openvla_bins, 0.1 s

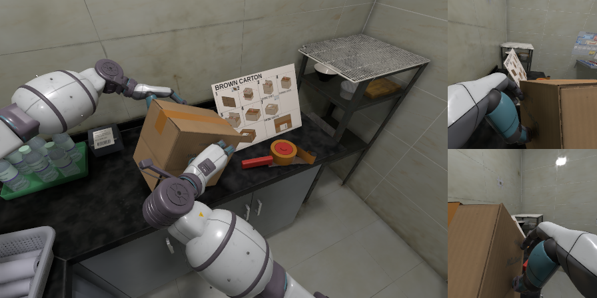R -45 31 670, -5 3 100, 80 -60 6, 70, tips 19 12 153, 30 103 154, 6 103 154. L -180 -102 789, 43 85 30, -74 52 -42, 70, tips 20 -13 153, 30 -104 155, 6 -104 155. Base. Head 6 46. Camera 703, 0 -70 -72

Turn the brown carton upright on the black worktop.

128 127 128 120 119 135 152 128 128 128 128 129 129 128 128 128 127 127 128 119 119 135 150 128 128 128 128 128 128 128 128 128 128 128 128 128 128
